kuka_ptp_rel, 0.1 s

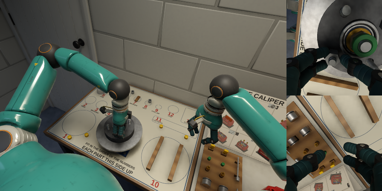R joints 106 86 -46 116 112 -109 5, 424 -266 210, -1 0 -100, 55 84 -1, 28, tips 0 -23 145, 12 22 146, -12 22 146. L joints 136 53 -84 123 -69 80 108, 361 34 131, -1 0 -100, 98 20 0, 17, tips 0 18 145, 12 -16 146, -12 -17 146. Torso joints 373. Base. Camera 24 -195 710, 68 28 -67, 42 -91 5

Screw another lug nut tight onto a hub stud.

R: GRIP(28.3)
L: PTP_REL {A1 -0.06, A2 -0.09, A3 0.03, A4 -0.08, A5 0.07, A6 -0.05, A7 0.39}
L: GRIP(0.0)
L: SET_thumb({thumb_x 0.0, thumb_y -2.1, thumb_z -0.7})
L: SET_index({index_x 0.0, index_y 1.6, index_z 0.1})
L: SET_middle({middle_x 0.0, middle_y 1.8, middle_z -0.3})
